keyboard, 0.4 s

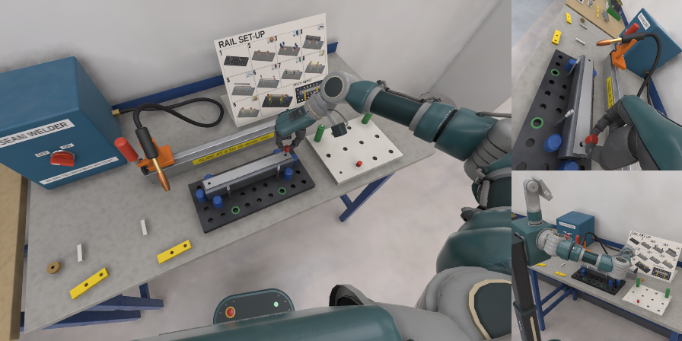R 91 564 415, 0 100 0, -100 0 -6, 3, tips 15 33 124, 16 58 126, 6 45 63, -10 43 56, -22 42 51. Base. Head -9 59. Camera 701, 0 86 51, 100 0 0

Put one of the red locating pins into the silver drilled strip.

> a2 f6 x3 thumb 1 -1 1
